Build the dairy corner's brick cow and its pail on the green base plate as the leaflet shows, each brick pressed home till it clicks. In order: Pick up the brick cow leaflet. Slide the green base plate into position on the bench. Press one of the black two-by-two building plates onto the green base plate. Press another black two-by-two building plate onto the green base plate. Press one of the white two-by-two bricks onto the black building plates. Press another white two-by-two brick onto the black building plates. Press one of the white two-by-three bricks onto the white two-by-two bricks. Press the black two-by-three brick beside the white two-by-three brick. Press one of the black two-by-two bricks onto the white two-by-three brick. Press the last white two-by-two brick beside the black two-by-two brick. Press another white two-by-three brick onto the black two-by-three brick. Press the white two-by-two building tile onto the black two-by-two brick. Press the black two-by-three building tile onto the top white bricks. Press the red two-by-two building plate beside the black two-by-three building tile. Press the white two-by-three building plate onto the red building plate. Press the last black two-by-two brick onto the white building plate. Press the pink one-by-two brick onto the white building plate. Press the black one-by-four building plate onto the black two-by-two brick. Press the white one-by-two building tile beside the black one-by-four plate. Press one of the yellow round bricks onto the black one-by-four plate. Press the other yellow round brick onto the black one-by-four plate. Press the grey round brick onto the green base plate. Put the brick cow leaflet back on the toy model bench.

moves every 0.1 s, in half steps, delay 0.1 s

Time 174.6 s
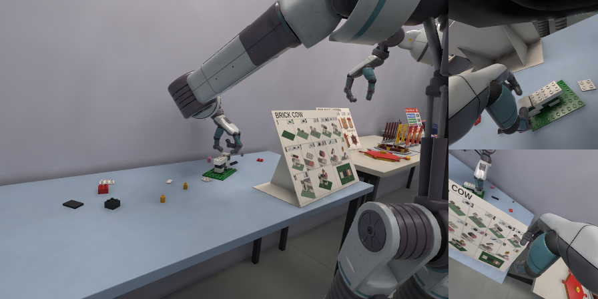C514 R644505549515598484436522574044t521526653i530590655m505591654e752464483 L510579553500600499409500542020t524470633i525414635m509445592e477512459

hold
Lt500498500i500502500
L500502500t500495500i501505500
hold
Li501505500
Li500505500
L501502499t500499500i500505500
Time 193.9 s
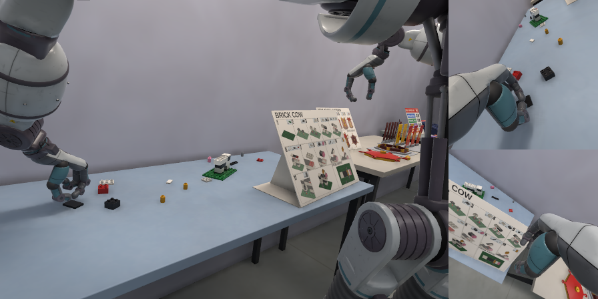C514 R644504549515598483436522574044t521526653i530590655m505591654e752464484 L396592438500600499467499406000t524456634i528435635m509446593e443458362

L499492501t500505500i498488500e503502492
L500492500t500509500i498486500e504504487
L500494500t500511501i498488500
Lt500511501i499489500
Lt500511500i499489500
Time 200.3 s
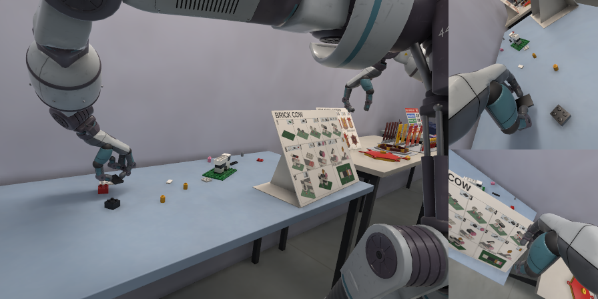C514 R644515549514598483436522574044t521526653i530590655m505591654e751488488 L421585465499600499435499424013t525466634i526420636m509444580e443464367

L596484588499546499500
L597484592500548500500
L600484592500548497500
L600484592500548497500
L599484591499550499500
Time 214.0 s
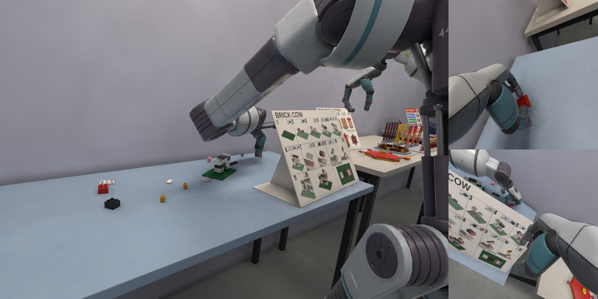C514 R644516549514598483436522574044t521526653i530590655m505591654e751489488 L550590599499600500479500402013t525467634i526421635m509445580e486533469

L428470408497448500500
L434472411497448500500
L436474416497448503500
L439478419497446503500
L439476422497446503500
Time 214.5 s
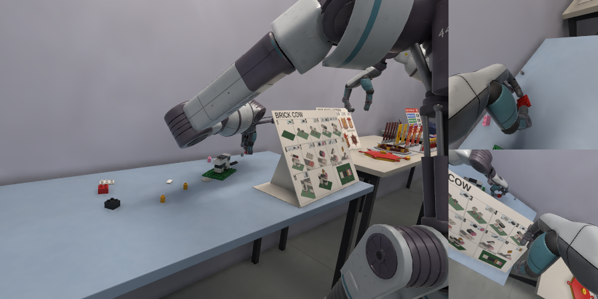C514 R644515549514598483436522574044t521526653i530590655m505591654e751489488 L532582575500600501526501403014t525467634i526421635m509444578e474535449

L438476421496446501500e475496455
L438476421496446501500e477492458
L435474421497446503500e480494458
L434474416497446503500e479494456
L431474411496448501500
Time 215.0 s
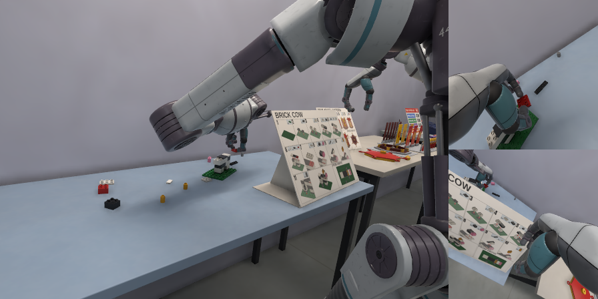C514 R644515549514598483436522574044t521526653i530590655m505591654e751488488 L517576556501600501565500424014t525467634i526421635m509444578e468533438

L431478411496452501500
L435486418496460501500
L455506441496472501500
L473522467497484503500
L490520487
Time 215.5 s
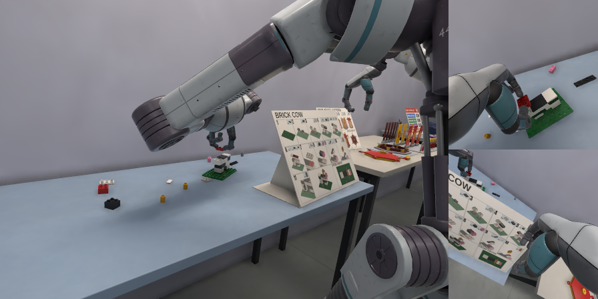C514 R644515549514598483436522574044t521526653i530590655m505591654e751488488 L500572535501600501589500455014t525467634i526421635m509444578e462530424

L497510497
hold
L500500500
L500500500
L500504500499498499500
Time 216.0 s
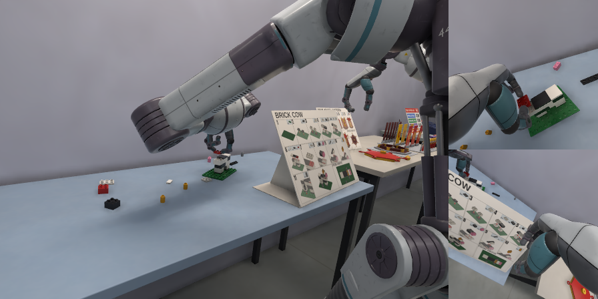C514 R644515549514598483436522574044t521526653i530590655m505591654e751488488 L499574533500600500590500457014t525467634i526421635m509444578e462531423

L501510499
L501512499500498500500
L500512497500498500500
L500512497
L501512499500498500500
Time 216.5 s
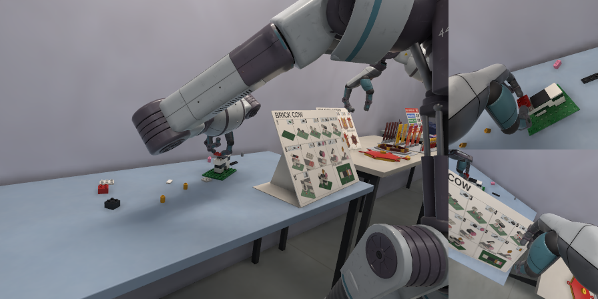C514 R644515549514598483436522574044t521526653i530590655m505591654e751488488 L499577533500600499591499459014t525467634i526421635m509444578e463532423

L501512499
L501512499500498500500e499498499
L501512499e497498500
L500510500
L501510499t498496497
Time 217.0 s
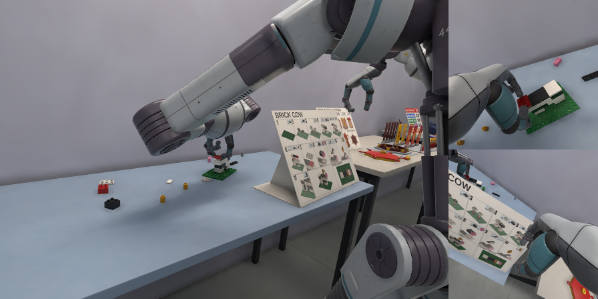C514 R644515549514598483436522574044t521526653i530590655m505591654e751488488 L499580533500600499592500460014t525467634i526421635m509444578e463533423

L500510500
R500500500 L501514499
L500518497
L500520497
L500520497499500499500
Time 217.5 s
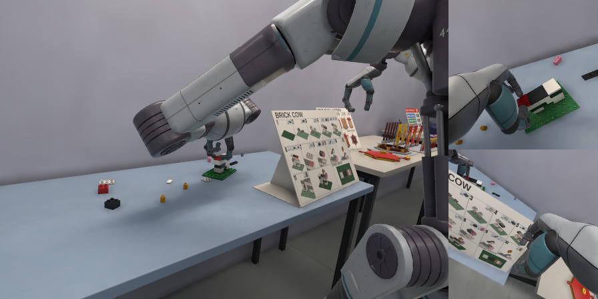C514 R644515549514598483436522574044t521526653i530590655m505591654e751488488 L499581533500600500592500460014t524466633i526420635m509444578e464533422

L500518497
hold
L499516499
hold
L499514499t499498499i501506498
L499506499t500499500i501502500
L497500500t500501500i500500501
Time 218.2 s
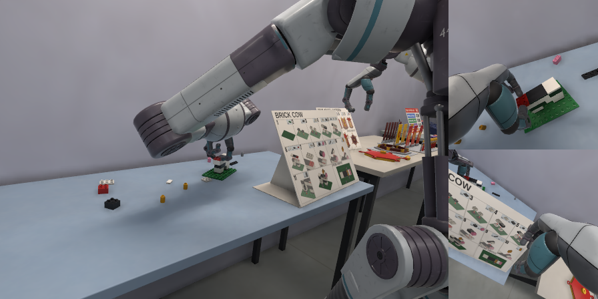C514 R645515549514598483436522574044t521526653i530590655m505591654e751489488 L499582532501600500592499460013t524466633i526419635m509444578e464534422

L497498500i500499500
Lt500501500
Lt500501500i500498500
L500498500t500504501i499496500
L500482500t500508500i499492500m500501504
L497466500t499510503i498490501m500501507
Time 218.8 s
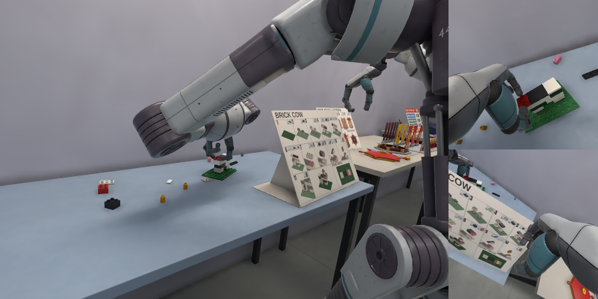C514 R644515549514598483436522574044t521526653i530590655m505591654e751488488 L499582532501600499592499460019t524469633i526416635m509444578e464534422

L479466490500502500500t498509506i498490505m500500507
L458480477500504500500t499505505m500500508
L425492462500508500500m500500507e442428439
L404500452500512500500m500500506e431398422
L398502449500512500500t500499500e432382421
